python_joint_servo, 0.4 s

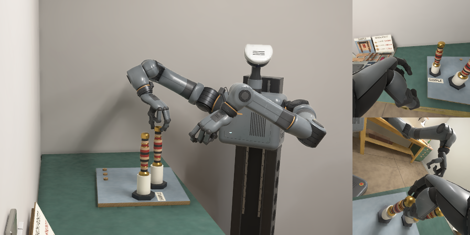R joints 122 93 -107 103 145 -70 -54, 517 -259 266, 0 0 -100, 19 98 0, 36, tips 17 21 124, 26 73 125, 6 73 125, -13 40 66. L joints 74 37 -39 87 79 -80 41, 633 -23 259, -28 -33 -90, -89 44 11, 25, tips 18 -18 108, 26 -74 109, 6 -44 75, -13 -40 66. Torso joints 616. Camera 2174 550 648, -90 -40 -18, -41 91 4
right.servo_j([2.132, 1.617, -1.867, 1.793, 2.530, -1.229, -0.940])
right.gripper.move(0.036)
right.move_thumb(0.017, 0.021, 0.124)
right.move_index(0.026, 0.073, 0.125)
right.move_middle(0.006, 0.073, 0.125)
right.move_ring(-0.013, 0.040, 0.066)
left.servo_j([1.288, 0.643, -0.681, 1.521, 1.385, -1.402, 0.723])
left.gripper.move(0.025)
left.move_thumb(0.018, -0.018, 0.108)
left.move_index(0.026, -0.074, 0.109)
left.move_middle(0.006, -0.044, 0.075)
left.move_ring(-0.013, -0.040, 0.066)
torso.move(0.616)

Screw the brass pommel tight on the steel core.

right.servo_j([1.969, 1.308, -1.726, 1.431, 2.668, -1.759, -1.687])
right.move_thumb(0.016, 0.020, 0.124)
right.move_ring(-0.013, 0.041, 0.066)
left.servo_j([1.287, 0.644, -0.681, 1.524, 1.385, -1.402, 0.723])
left.move_thumb(0.017, -0.018, 0.108)
left.move_index(0.027, -0.074, 0.109)
